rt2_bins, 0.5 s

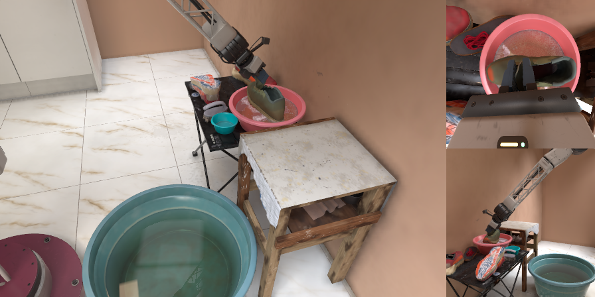R 538 975 176, 49 46 -74, 84 -46 27, 12. Camera 927 -58 746, -36 67 -65, 88 48 1

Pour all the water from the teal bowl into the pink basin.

0 128 128 128 128 128 128 142
